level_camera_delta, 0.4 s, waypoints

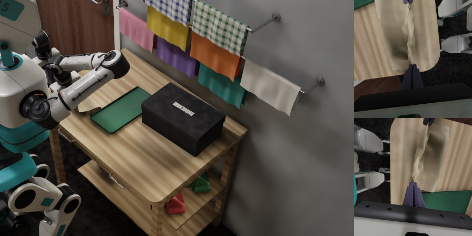R -363 1419 1505, 13 98 12, 72 -18 67, 2. L -485 1420 1658, 8 99 8, -73 11 -68, 2. Base. Camera 1480, 5 70 72, 100 -7 0

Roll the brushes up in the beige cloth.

R498535498500500500498 L499534499499500501498 B500500500
